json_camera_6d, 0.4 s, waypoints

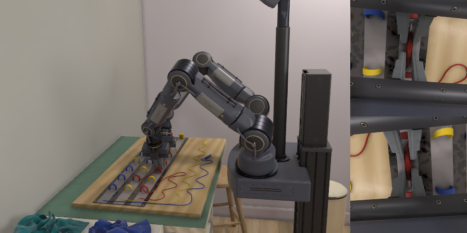R -61 209 1773, -6 99 -13, -97 -3 22, 10. L -70 218 1733, 11 81 58, 97 3 -22, 10. Base. Camera 1478, -3 -97 -25
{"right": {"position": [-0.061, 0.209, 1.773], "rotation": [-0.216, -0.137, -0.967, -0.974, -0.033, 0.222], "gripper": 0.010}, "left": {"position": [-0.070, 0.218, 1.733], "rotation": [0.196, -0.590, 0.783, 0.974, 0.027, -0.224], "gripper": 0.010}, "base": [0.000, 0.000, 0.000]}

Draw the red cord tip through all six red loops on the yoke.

{"right": {"position": [-0.061, 0.208, 1.773], "rotation": [-0.216, -0.138, -0.967, -0.974, -0.034, 0.223], "gripper": 0.041}, "left": {"position": [-0.070, 0.219, 1.732], "rotation": [0.197, -0.590, 0.783, 0.974, 0.027, -0.224], "gripper": 0.001}, "base": [0.000, 0.000, 0.000]}
